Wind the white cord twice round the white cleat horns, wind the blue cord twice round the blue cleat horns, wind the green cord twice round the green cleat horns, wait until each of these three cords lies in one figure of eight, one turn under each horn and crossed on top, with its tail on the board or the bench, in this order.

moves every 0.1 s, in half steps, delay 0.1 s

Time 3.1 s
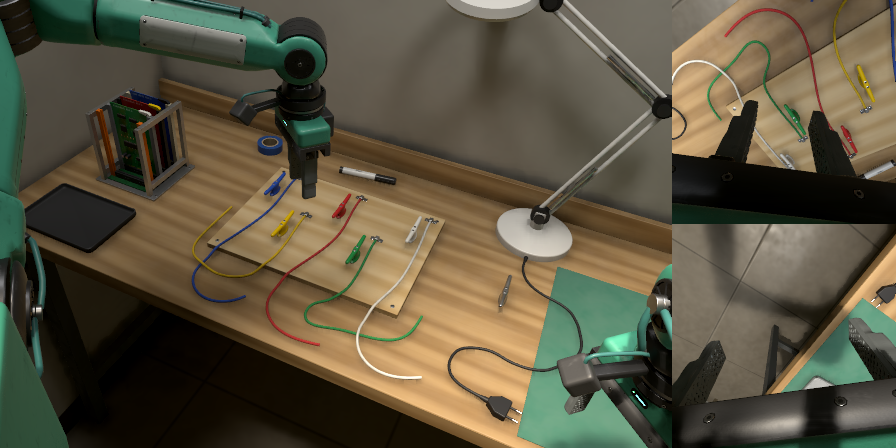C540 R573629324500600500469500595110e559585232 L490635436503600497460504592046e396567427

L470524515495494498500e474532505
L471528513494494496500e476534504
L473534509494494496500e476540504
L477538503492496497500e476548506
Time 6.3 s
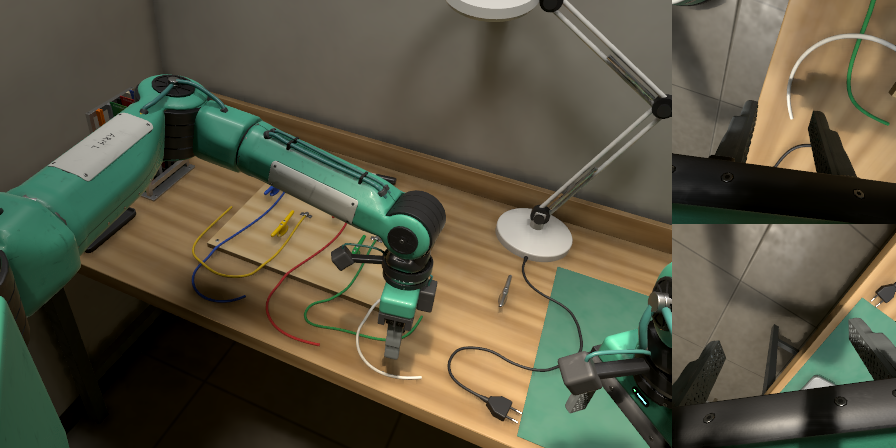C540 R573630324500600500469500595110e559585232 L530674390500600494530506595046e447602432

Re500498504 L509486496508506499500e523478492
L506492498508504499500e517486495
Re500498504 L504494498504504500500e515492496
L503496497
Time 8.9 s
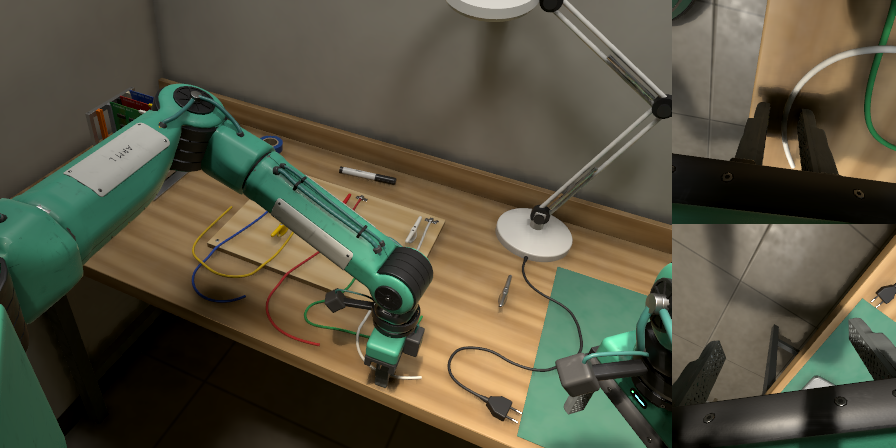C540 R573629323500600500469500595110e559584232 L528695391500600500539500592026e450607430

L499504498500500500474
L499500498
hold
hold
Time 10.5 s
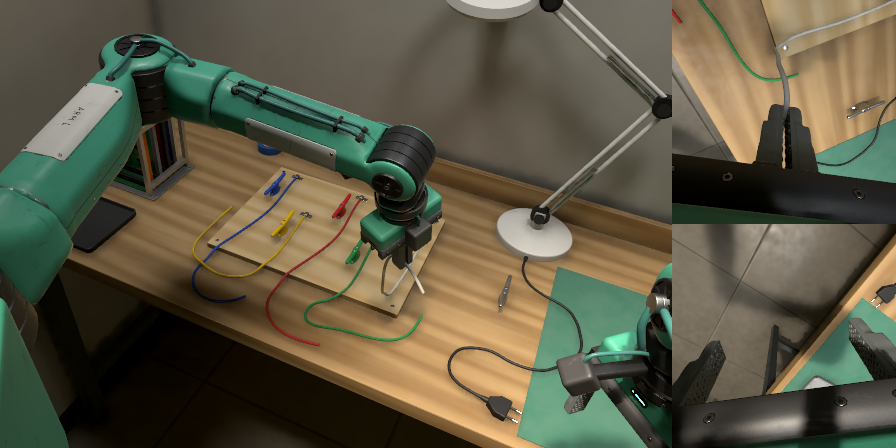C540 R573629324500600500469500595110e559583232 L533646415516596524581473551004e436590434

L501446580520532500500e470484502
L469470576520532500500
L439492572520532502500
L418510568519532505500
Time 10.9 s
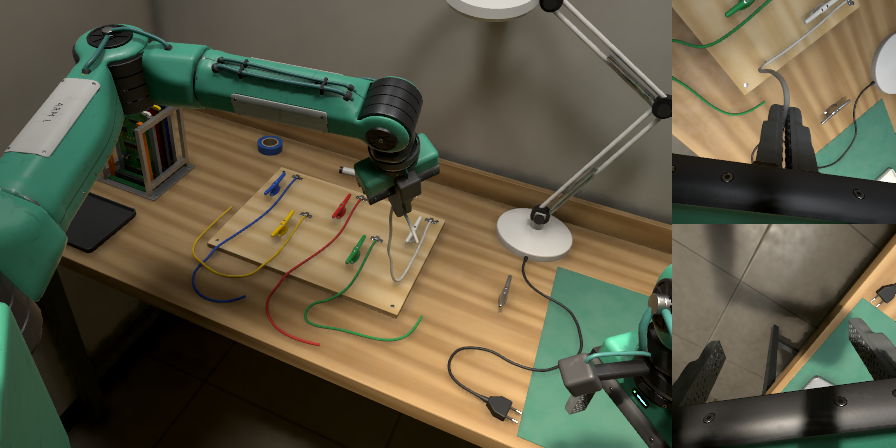C540 R573629324500600500469500595110e559584232 L528639433522592533591468526004e423590435

L412518564518530506500
L416520568518530507500
L426518575520530507500
L441512586520530507500
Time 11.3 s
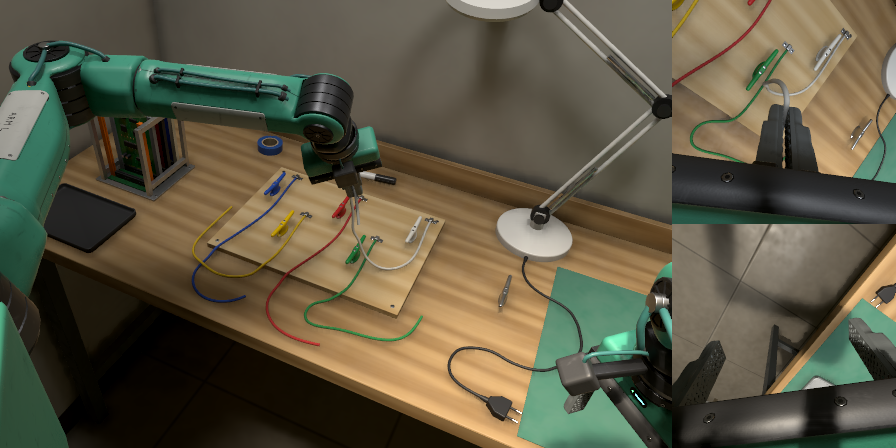C540 R573629324500600500469500595110e559584232 L510644449527588539596471500004e402597434

L457504597523530508500
L474492607523528508500
L490482609523528508500
L504470607523528508500
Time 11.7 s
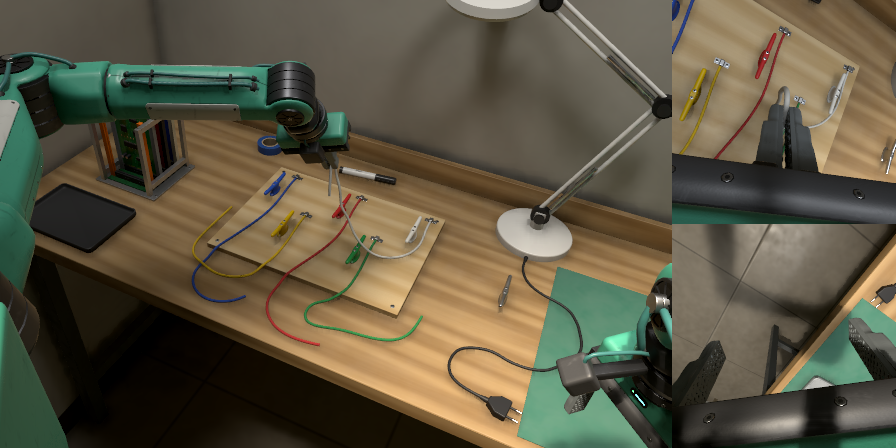C540 R573629324500600500469500595110e559584232 L504643472532583546594479474004e394600433

L514458603524526509500
L524448596522526510500e542480506
L532440591522528510500e551470508
L542430582524528511500e560470509
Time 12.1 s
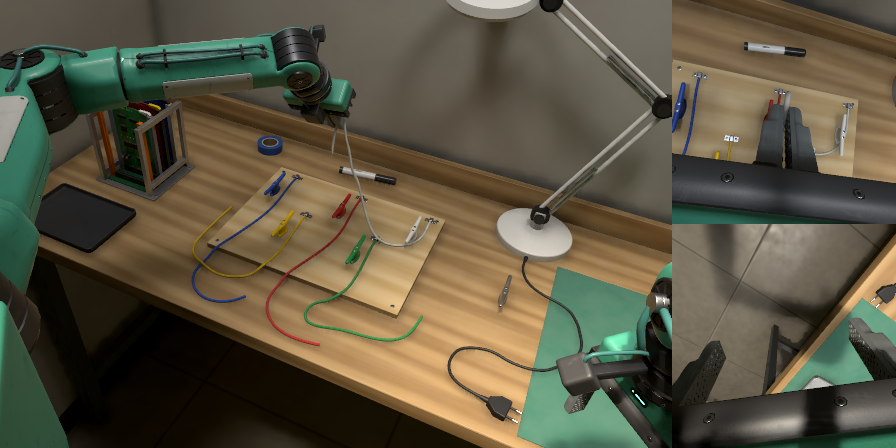C540 R573629324500600500469500595110e559584232 L509634494536578552588491453004e401596434

L549424568523524512500
L563422541517518510500
L576420511511512506500
L582430474
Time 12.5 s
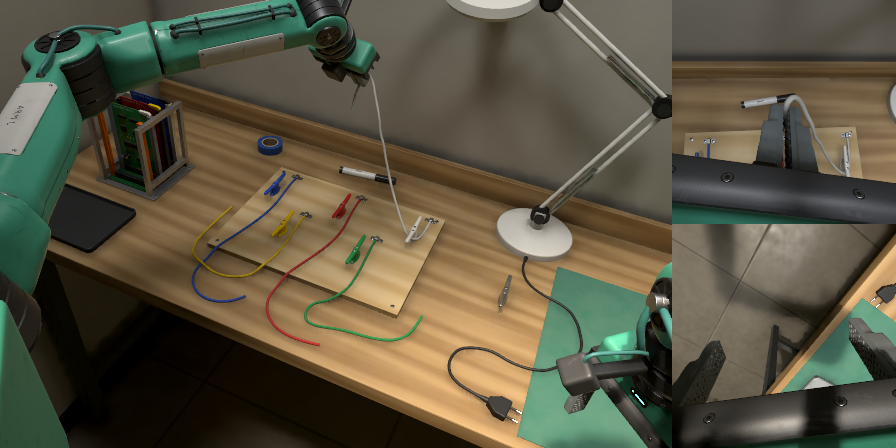C540 R573629324500600500469500595110e559584232 L522618505538574556580504440004e416589435

L582446443
L580460427e561470491
L576468418e556472489
L576478418502500499500e563478489
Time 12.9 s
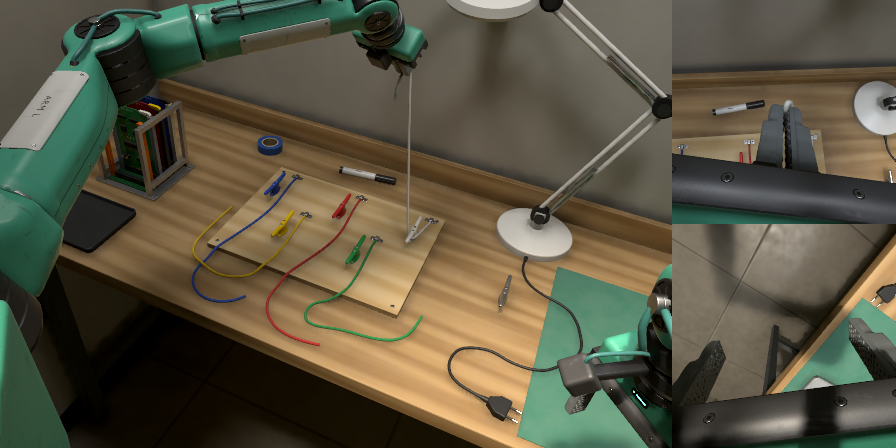C540 R573629324500600500469500595110e559584232 L539610491538573556580505440004e429583433

L581490420e570484485
L589502427e581486481
L593510437e589486475
L594524445
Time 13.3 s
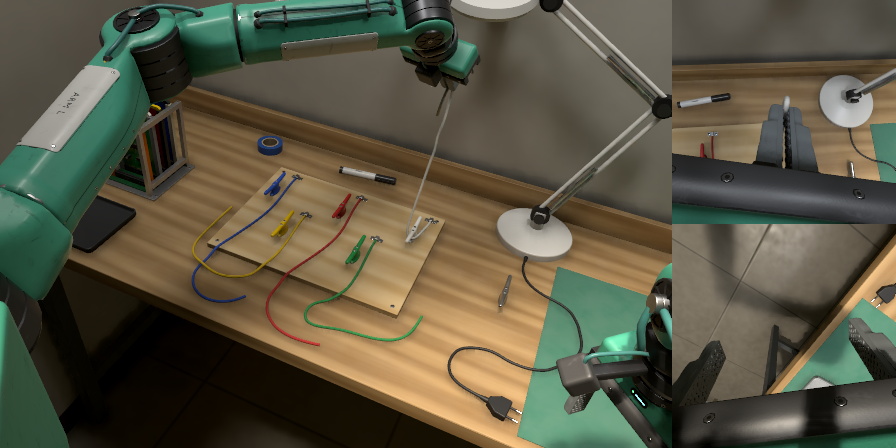C540 R573629324500600500469500595110e559584232 L558610475538573557580505440004e445580430

L590538451
L577558452
L562572452
L545586457496500502500
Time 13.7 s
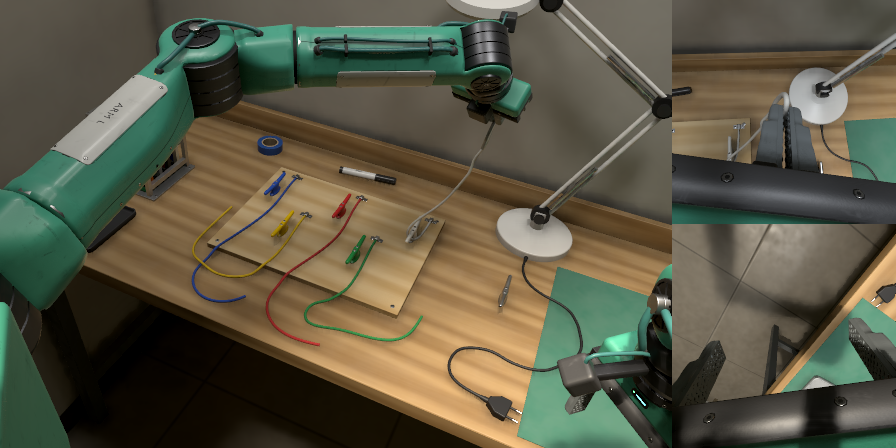C540 R573629324500600500469500595110e559584232 L576623465538573557580505440004e461583424

L529588461494500502500e543532484
L514556477
L502516490
hold
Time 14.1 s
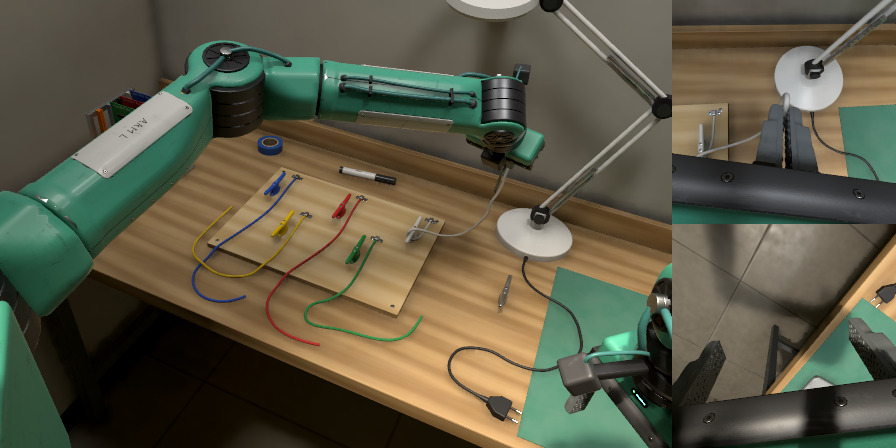C540 R573629324500600500469500595110e559584232 L580636460537575555580505440004e466587423

hold
L498496496
hold
hold
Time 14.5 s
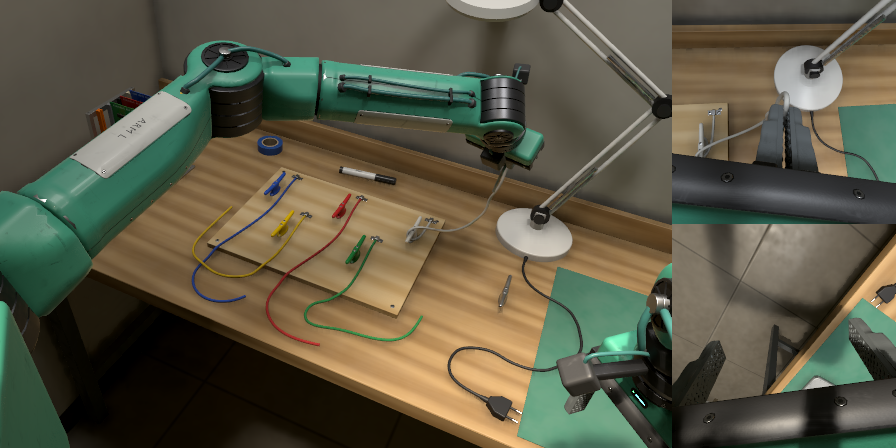C540 R573629324500600500469500595110e559584232 L580636460537575555580505440004e466587423

hold
L497504499
L496542510498502501500
L493582525495502504500
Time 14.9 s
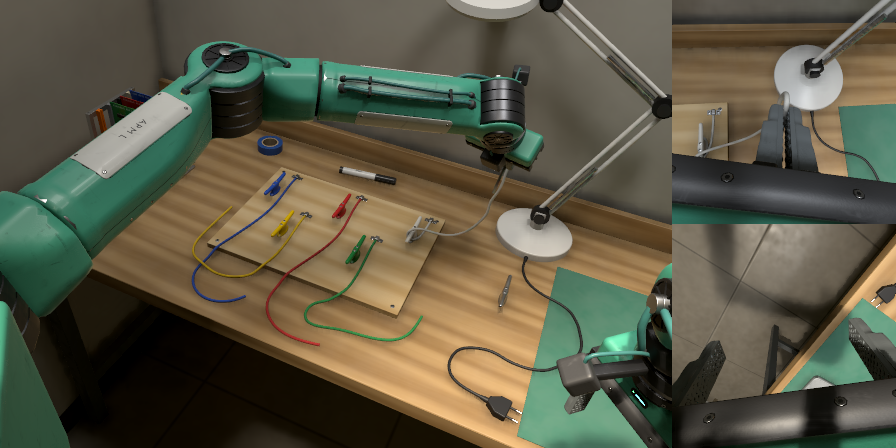C540 R573629324500600500469500595110e559584232 L580639461537576554579505439004e466589423

L484590548495500504500
L472576566496500502500
L458558579e492532508
L448546583
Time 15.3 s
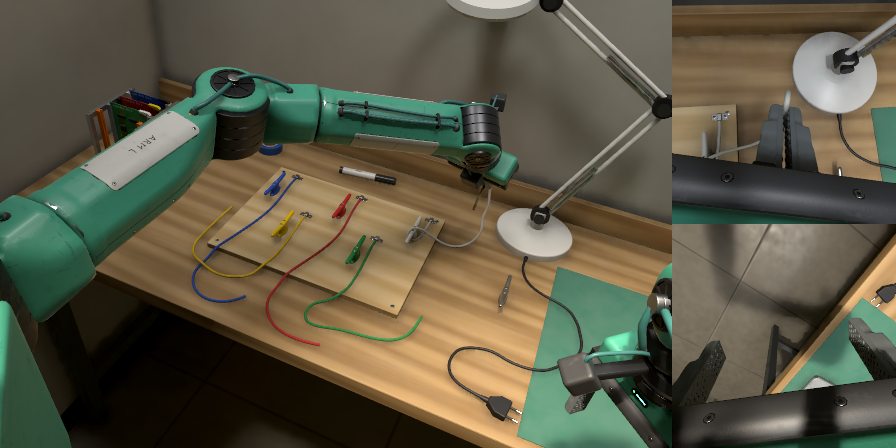C540 R573629324500600500469500595110e559584232 L575657475535578552579504439004e465598424

L438536583504500498500
L428530576506500498500
L415524560
L403518542500500500500
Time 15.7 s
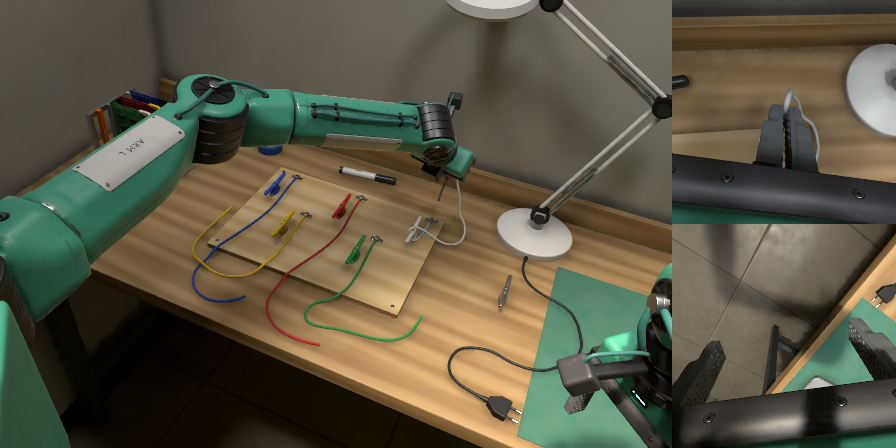C540 R573629324500600500469500595110e559584232 L560665492536576553579505439004e454602429

Re500504504 L391512520494500502500e415496525
L389506500490500507500
L388496478488500507500
L393486463488500507500
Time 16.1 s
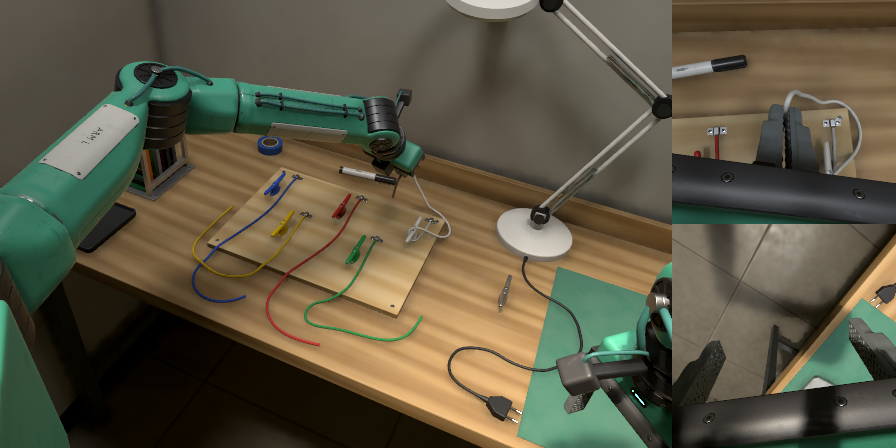C540 R573629324500600500469500595110e559584232 L536667494534581549579504439004e431600435

L403470450490500507500
L413454439492500506500
L426438434493500505500
L439426435493500505500
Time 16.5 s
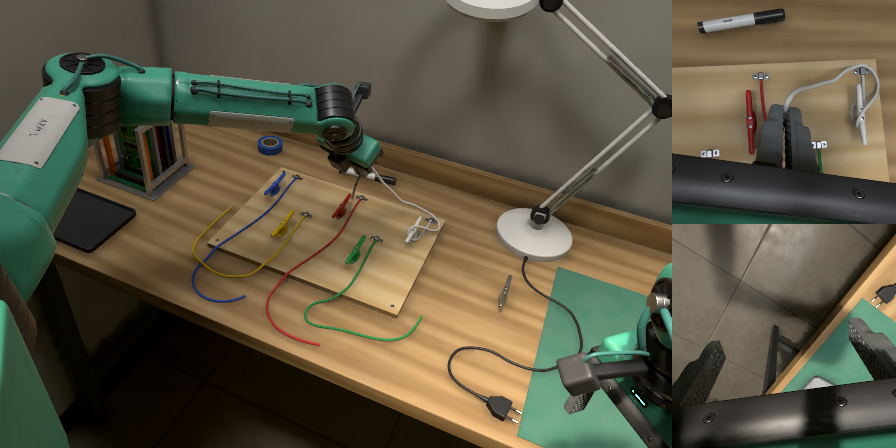C540 R573629324500600500469500595110e559584232 L517658482531584544579504439004e409599435

L454414437493500505500
L465406443493500505500
L480400448493500505500
L497396453495500504500e515476500
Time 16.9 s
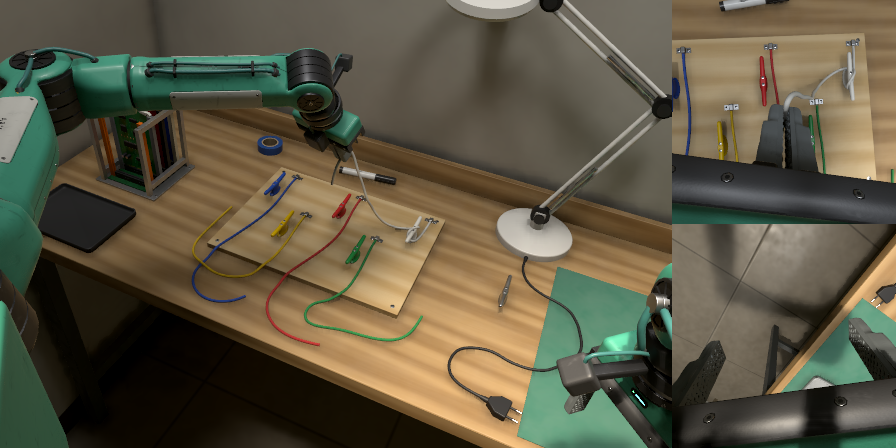C540 R573629324500600500469500595110e559584232 L508639471528587540579503438004e400598434

L530402463494496502500
L561412474494494501500
L587438485493488499500
L599450488493480494500
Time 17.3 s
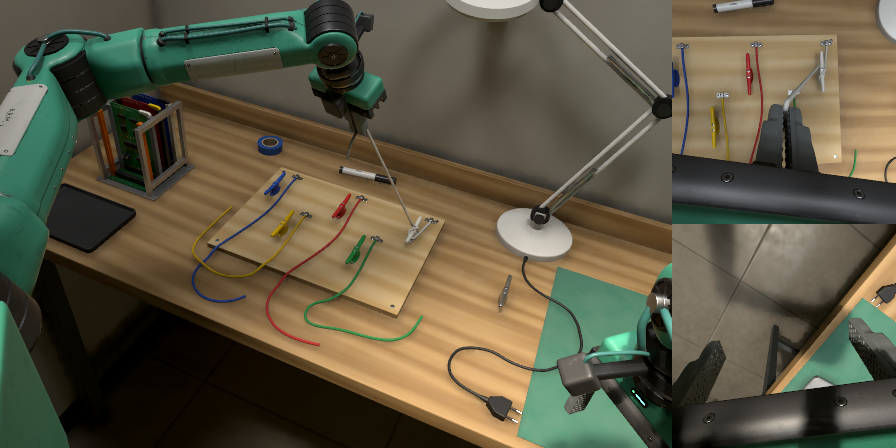C540 R574629324500600500469500595110e559584232 L521623466525589537582501442004e414590435

L607466485492476491500
L609478480492474491500e617470485
L609490471492472491500e619474478
L607502461490470491500e614482471
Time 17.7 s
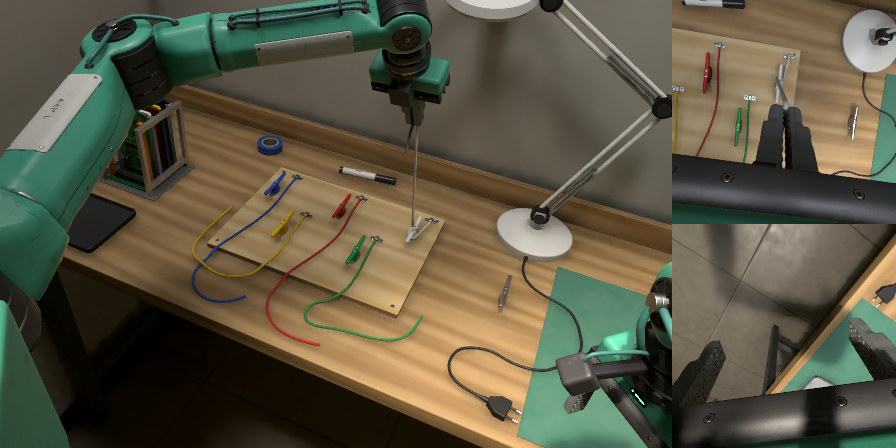C540 R573629324500600500469500595110e559584232 L543619462523591535591492459004e438584432

L600514449487470490500
L591524439487468490500
L581532431486466493500
L574540423486468493500
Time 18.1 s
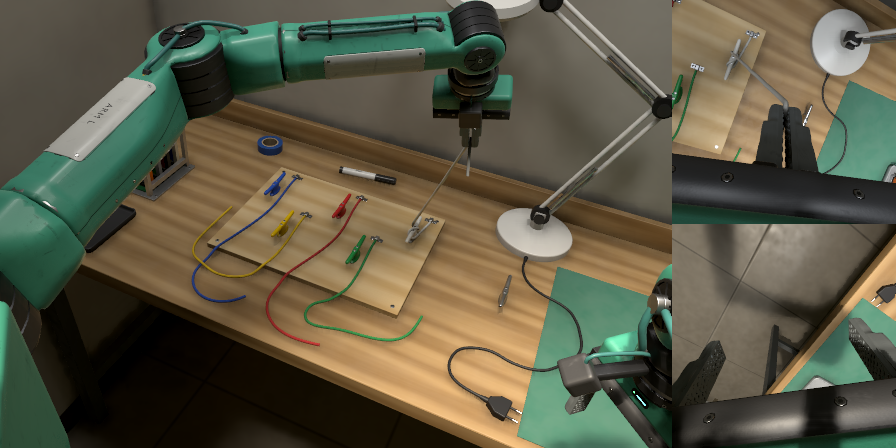C540 R573629324500600500469500595110e559584232 L564624450520593531597484484004e459584425

L563550419484468494500e574516464
L552558419483468496500e569518464
L538566425484468498500
L526576434484466498500
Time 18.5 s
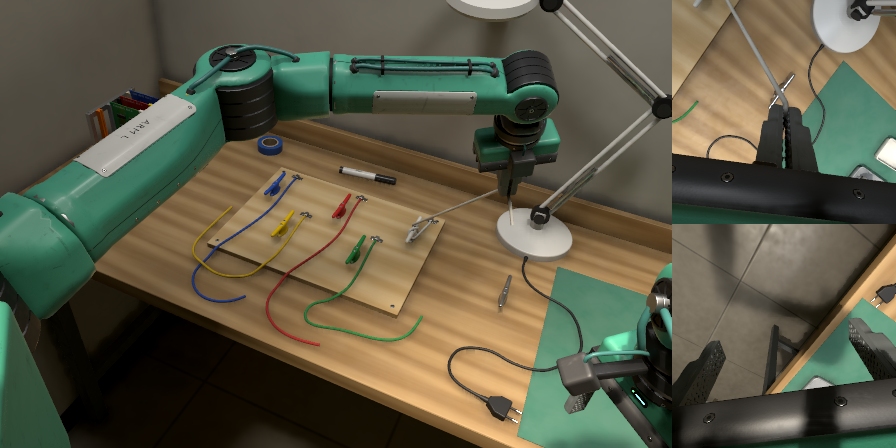C540 R573629324500600500469500595110e559584232 L576638433516596524598481511004e473588419

L513584455482466499500
L501590476482466499500
L493598488483468501500e518550490
L491602489485472504500e522550484
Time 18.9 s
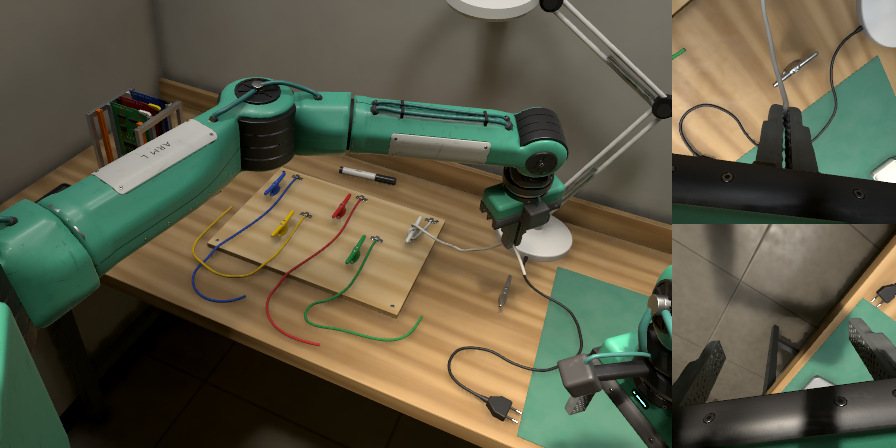C540 R573629324500600500469500595110e559584232 L577658427510598515591484537004e477598417

L499604477487480505500e534552477
L508602464488490507500e540558466
L514598461490496507500e545558459
L514590461492498506500e546552454
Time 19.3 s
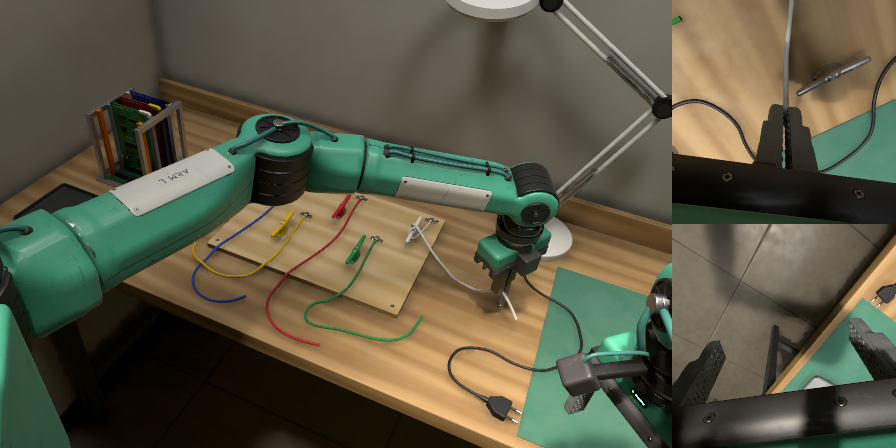C540 R574629324500600500469500595110e559584232 L579681421504600506588494548004e484610411

L511572469494500502500
L507550482496500502500
L502524490
hold
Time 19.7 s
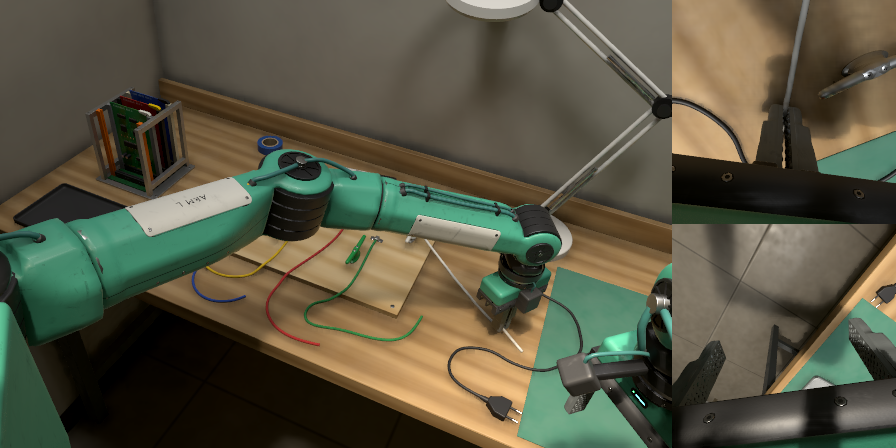C540 R573629324500600500469500595110e559584232 L581694417502600503588497548004e488616405

hold
L499498498
hold
hold
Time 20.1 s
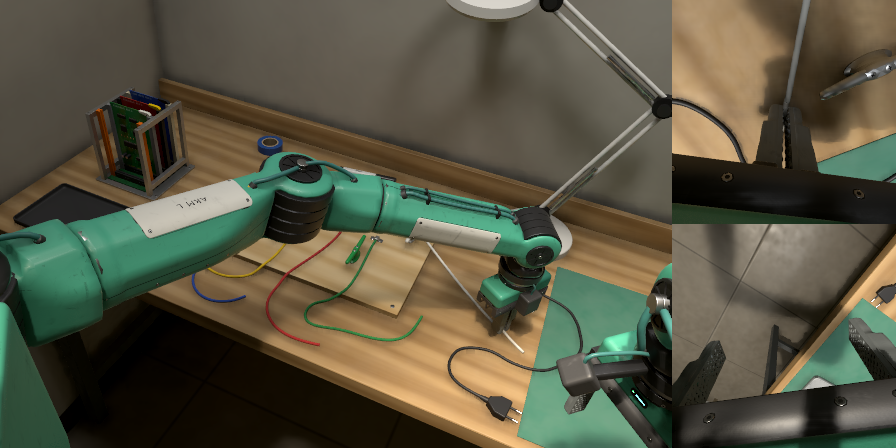C540 R573629324500600500469500595110e559584232 L581694416502600503588497548004e489617405

L497498497500500500540
L497498497500500500540
L499498498500500500540
L499498498500500500540
L497498497500500500540
L497498497500500500535
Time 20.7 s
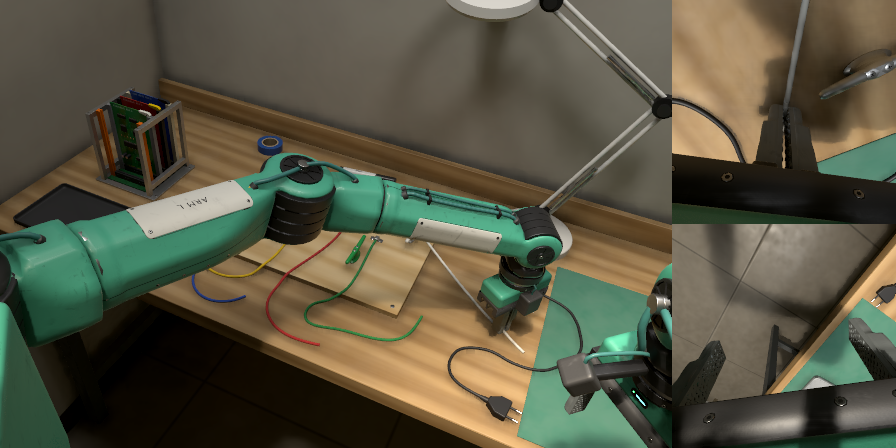C540 R573629324500600500469500595110e559584232 L581694416501600503588497548022e489617405

hold
hold
hold
hold
L497490499
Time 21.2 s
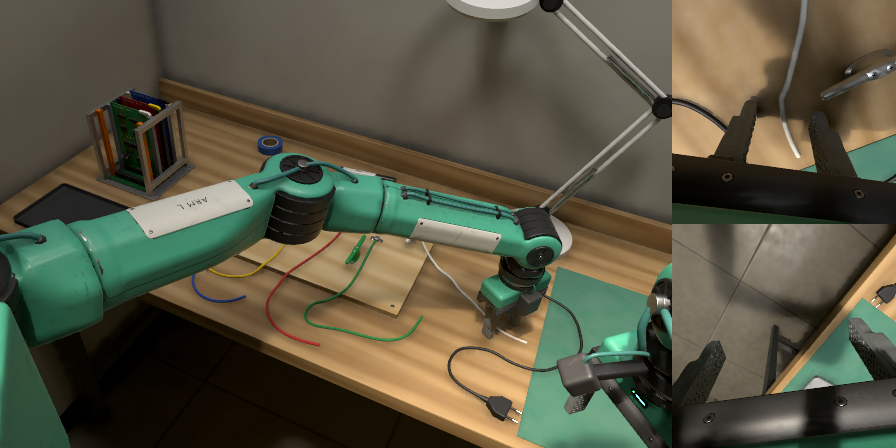C540 R573629324500600500469500595110e559584232 L581694416501600503588497548047e489617405

L496458500499496498500
L487426501499490498500
L459416511500482500500
L431420523498474501500e441456556
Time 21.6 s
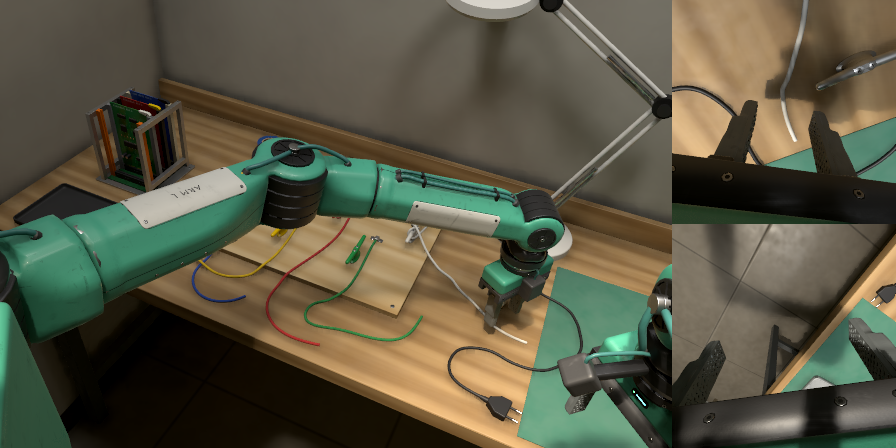C540 R573629324500600500469500595110e559584232 L577682418502600503584497555047e483611411

L412434533497462499500e418462563
L400450536497452499500e409470561
L395462538496448502500
L395466538496446502500
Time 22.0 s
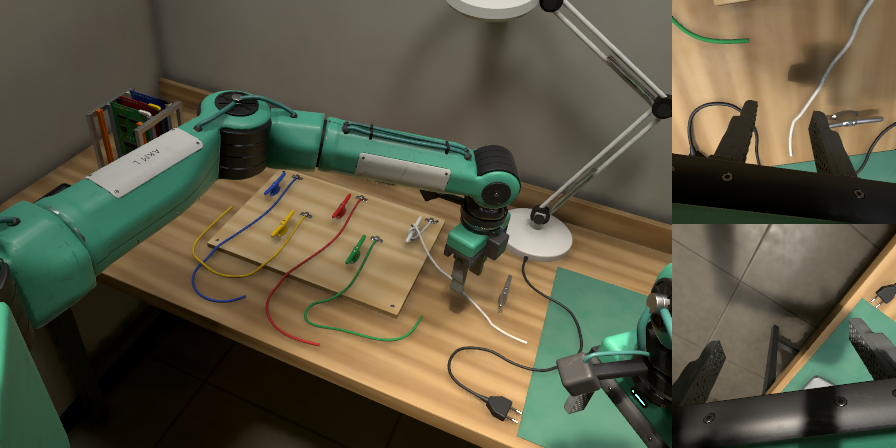C540 R573629324500600500469500595110e559584232 L557670426502600502562497579047e462603426

L392470537496444502500
L390474538498444501500
L391478540498444501500
L389482541498446501500
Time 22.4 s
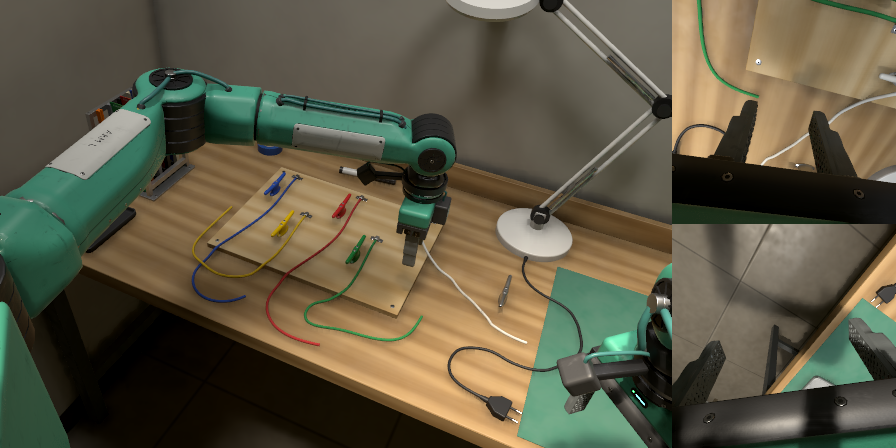C540 R573629324500600500469500595110e559584232 L534664435501600502524498597047e439601433

L389484541498450501500
L391488540498452501500e404494509
L391492540498456501500
L391494540498458501500
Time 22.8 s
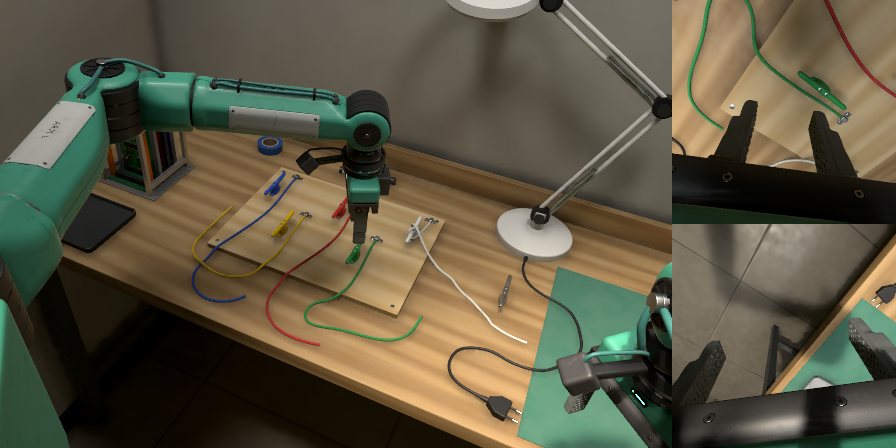C540 R573629324500600500469500595110e559583232 L510662444501600502488499599047e416600436

L389498541498458501500
L391502540498458501500
L391506540498458501500
L393510539498456501500
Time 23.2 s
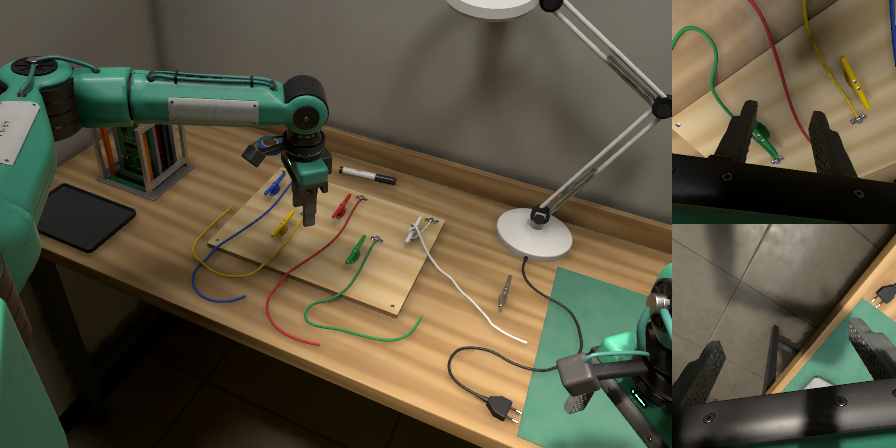C540 R573629324500600500469500595110e559583232 L487663454501600501457500590047e395601433

L393514539498456501500e420506475
L393516539500458500500e425508473
L393518539500458500500e429506472
Re500502504 L400516536500460500500e441504473
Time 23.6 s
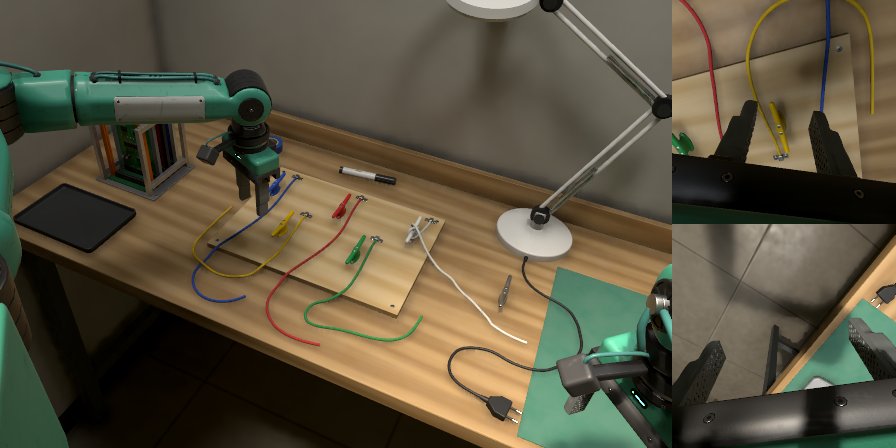C540 R573629324500600500469500595110e559584232 L463667463501600500430500572047e377602427

L437510520500476500500
hold
hold
hold
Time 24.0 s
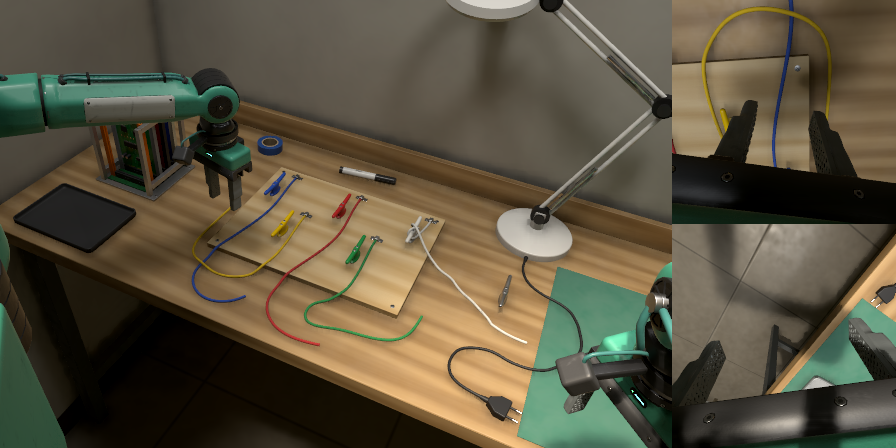C540 R573629324500600500469500595110e559584232 L456669466501600500423501564047e372602424

L499530498501500502479
L499562498
L499574498501502502500
L501568497
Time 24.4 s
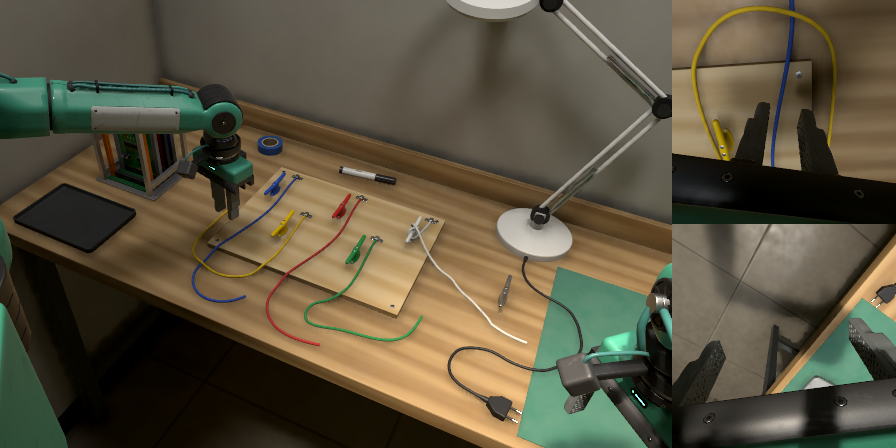C540 R573629324500600500469500595110e559584232 L456680466499600500423499564026e374602425

L500558496
L498546496
L499536498
L499526498
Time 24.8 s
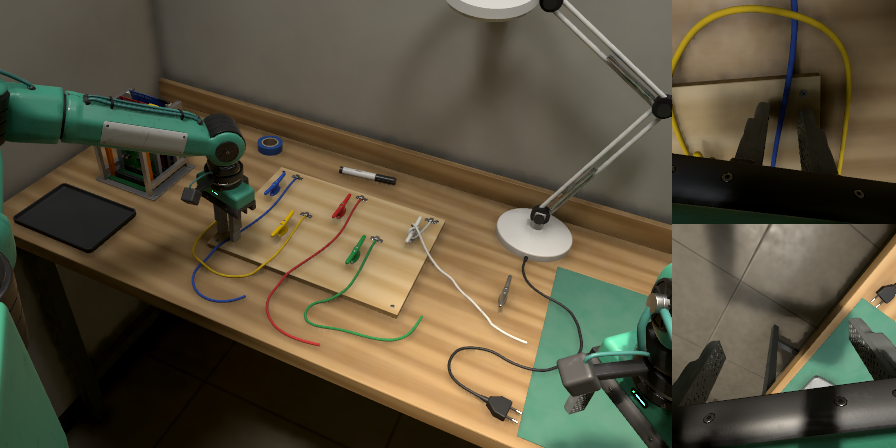C540 R573629324500600500469500595110e559584232 L456691466499600500423499564026e378602427

L499514498
hold
hold
L499504498500500500475
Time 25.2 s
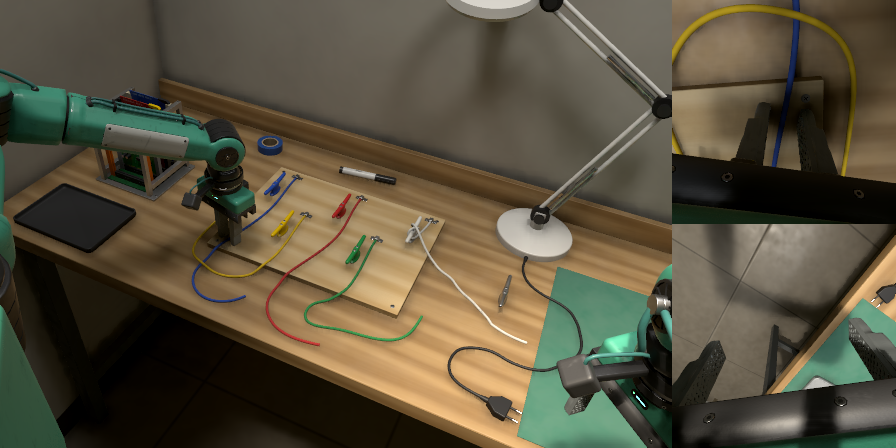C540 R573629323500600500469500595110e559584232 L456692466500600500423500564025e378602427

L499500498
hold
hold
hold
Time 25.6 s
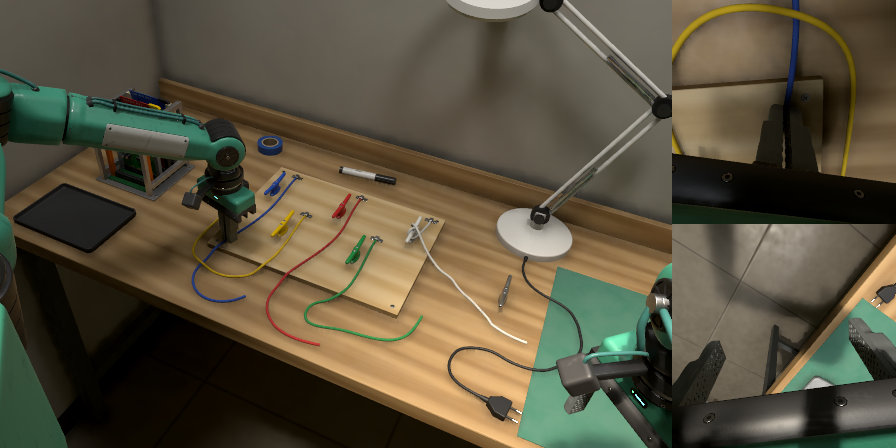C540 R573629324500600500469500595110e559584232 L456692466500600500423500564004e378602427

L507490510502500499500
L515482526504500498500
L522470541507500497500
L525462548510502498500
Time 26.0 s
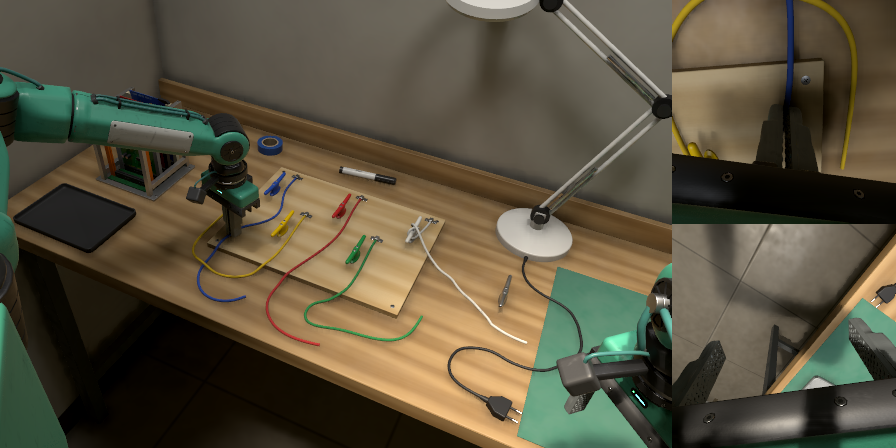C540 R573629324500600500469500595110e559584232 L459689472501600503423499564004e380602428

L523460553512514497500
L521460554512528497500
L517464549511534500500
L511470545512536502500
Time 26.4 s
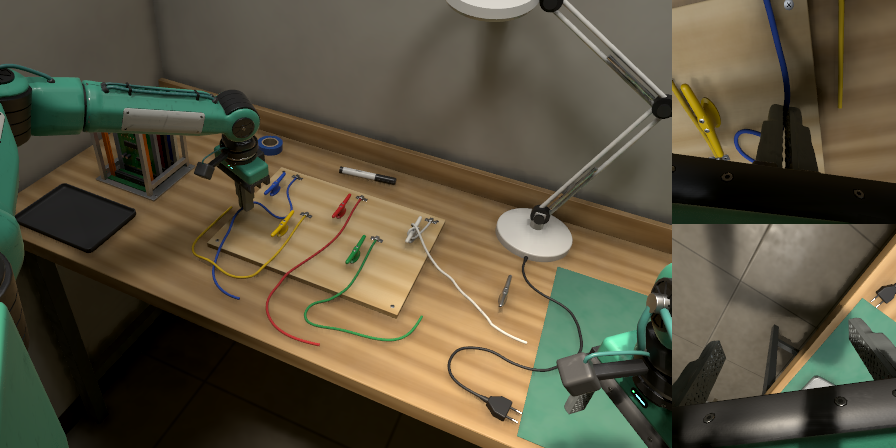C540 R573629324500600500469500595110e559584232 L464681483503599510436495576004e385602430

L507476543512536502500
L505480541512536502500
L500484546513536501500
L494490548514536503500
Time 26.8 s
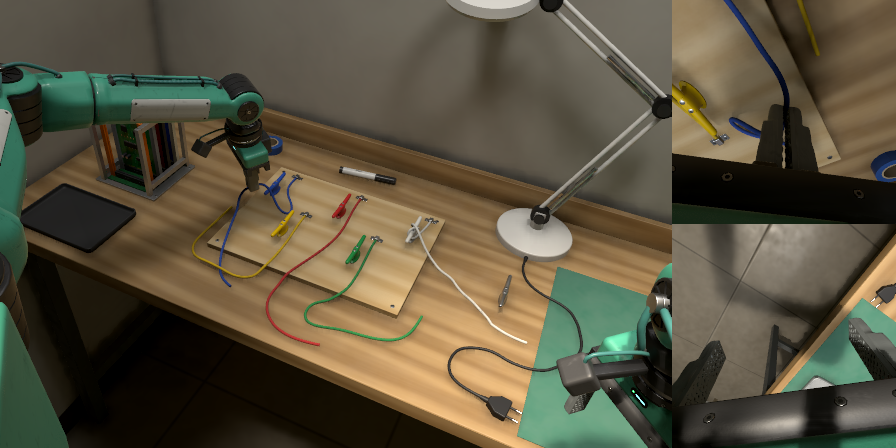C540 R573629324500600500469500595110e559584232 L465677493506598517459487590004e387602431

L490496548514536503500
L490504548514534503500
L489514546515534504500
L491524541514536507500
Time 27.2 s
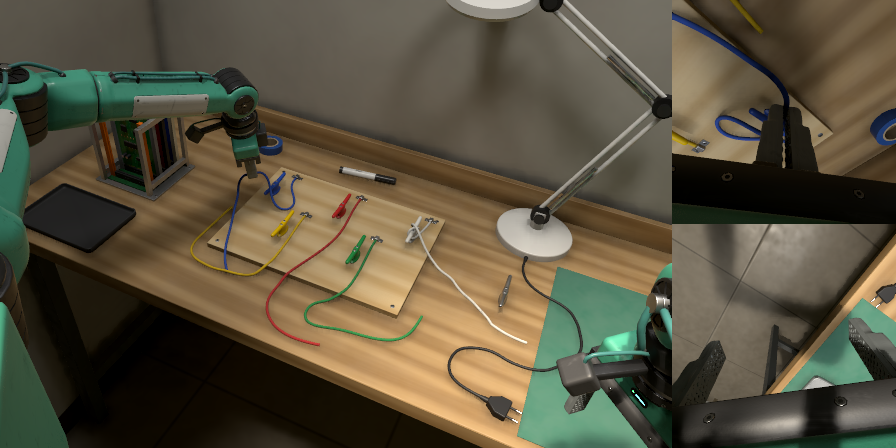C540 R573629324500600500469500595110e559584232 L463679504509597524485477596004e389603431

L494532537512536508500
L499538533509534507500
L504538524507528506500e537506510
L503530516507520506500e535502511
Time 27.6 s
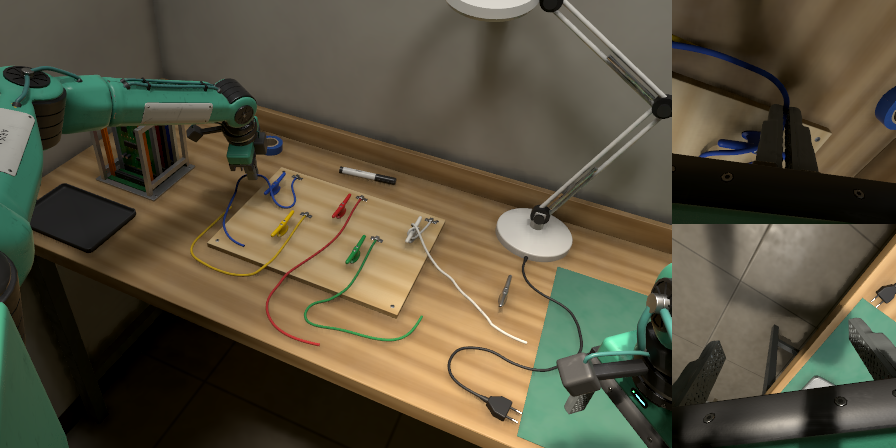C540 R573629324500600500469500595110e559584232 L463688512511595528511471595004e395604433

L501514508503510503500
hold
hold
hold
hold
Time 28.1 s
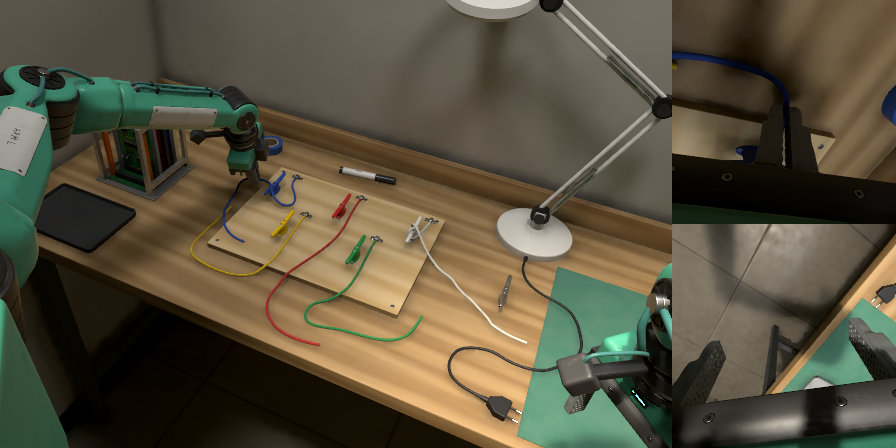C540 R573629324500600500469500595110e560584232 L464690513511595529515470594004e397604433

hold
hold
L500496496
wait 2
L499496498
hold
L499496498500502500540
L498496496500502500540
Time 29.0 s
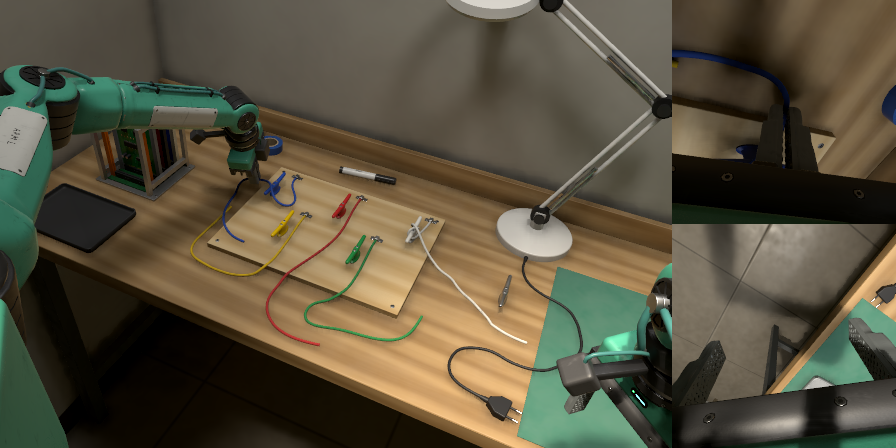C540 R573629324500600500469500595110e559584232 L464690513511595529516470594012e397604433

L498496496500500500535
hold
hold
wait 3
L499476492498498501500
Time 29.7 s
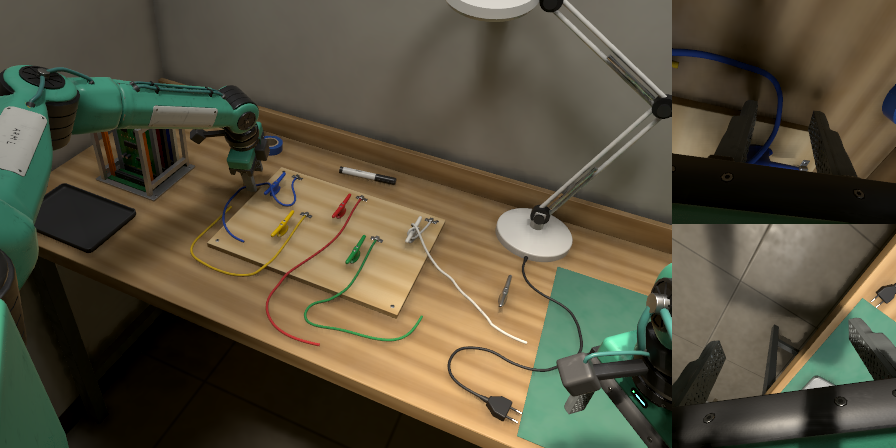C540 R573629324500600500469500595110e559584232 L464690513511595528516470594047e397604433

L497438484494492501500
L496414469488480498500
L491414454484462494500
L492430447483446492500
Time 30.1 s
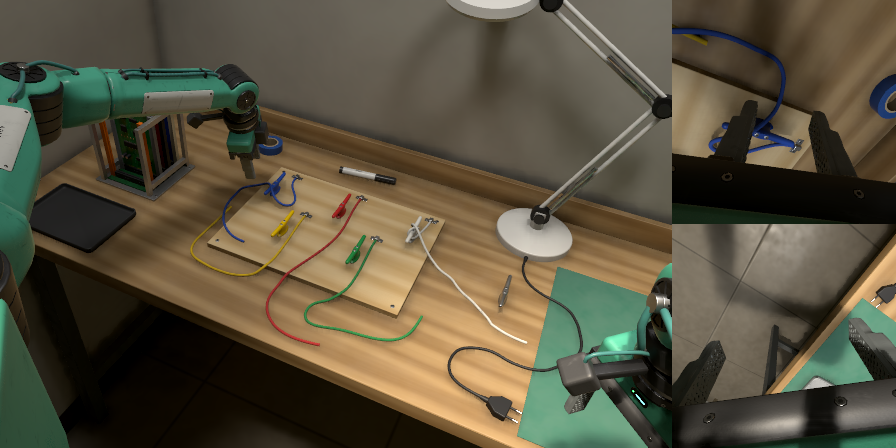C540 R573629324500600500469500595110e559584232 L463674507509597523500477597047e391602432

L494450450483434490500
L494466455485430489500
L495472457485428491500
L495474457488428492500
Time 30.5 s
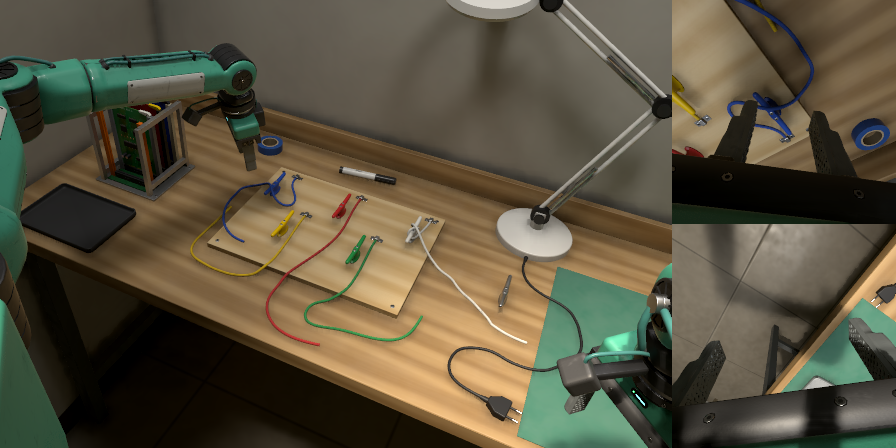C540 R573629324500600500469500595110e560584232 L462666498506599515450489586047e386601430

L495476457488428492500
L494480455488428492500e488506497
L492484451489428494500e487506495
L492490445490428496500e484504494
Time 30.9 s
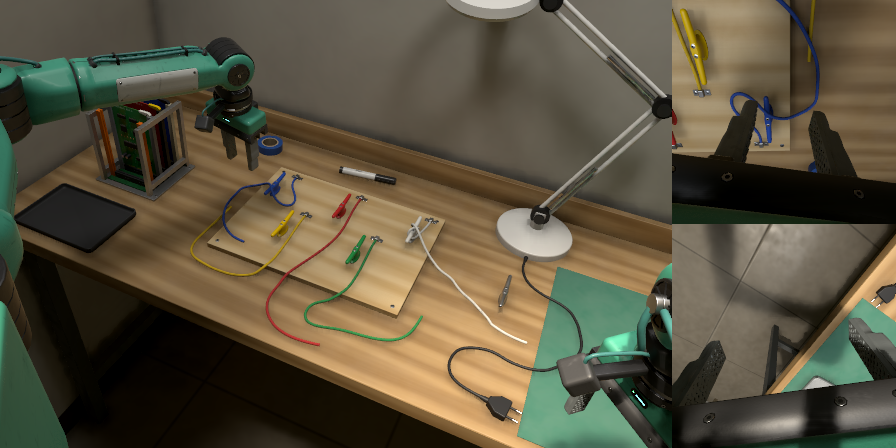C540 R573629324500600500469500595110e559584232 L460662488504599510412498548047e381602429

Re501502506 L494496440488428497500e484504494
L493506438488428498500
L494512440490428498500
L491522439491426499500
